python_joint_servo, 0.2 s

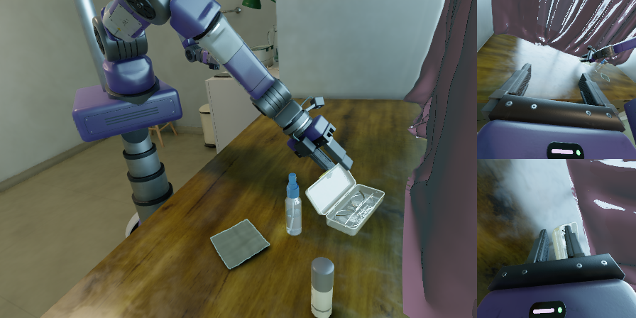R joints 84 52 37 102 24 -28 47, 377 -623 833, 49 -47 -74, 25 -74 63, 33. L joints 20 45 3 125 91 59 14, 437 32 1004, 36 -92 -16, -90 -39 18, 94. Torso joints 272. Camera -50 -1037 1164, 35 82 -45, 89 -45 -11
right.servo_j([1.473, 0.899, 0.644, 1.777, 0.422, -0.492, 0.812])
right.gripper.move(0.033)
left.servo_j([0.341, 0.783, 0.057, 2.178, 1.585, 1.035, 0.248])
left.gripper.move(0.094)
torso.move(0.272)

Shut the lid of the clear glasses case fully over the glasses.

right.gripper.move(0.013)
